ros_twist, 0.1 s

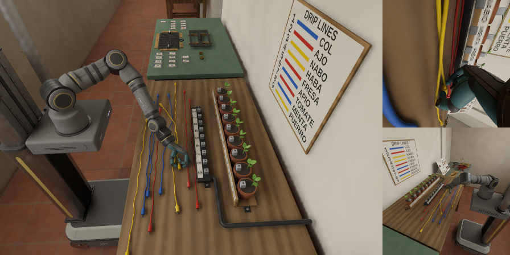R 520 -167 823, -8 -76 -64, 100 -5 -7, 10, tips 14 24 90, 14 56 92, 5 36 62. Base. Camera 540 -722 1613, 4 71 -70, 100 -6 0

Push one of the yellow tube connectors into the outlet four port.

twist: {linear: {x: 0.000, y: 0.000, z: -0.004}, angular: {x: 0.00, y: 0.00, z: 0.00}}
gripper: {position: 0.004}
thumb: {thumb_x: 0.000, thumb_y: 0.000, thumb_z: 0.000}
index: {index_x: 0.001, index_y: -0.022, index_z: -0.007}
middle: {middle_x: 0.000, middle_y: 0.000, middle_z: 0.000}
cmd_vel: {linear: {x: 0.000, y: 0.000}, angular: {z: 0.00}}
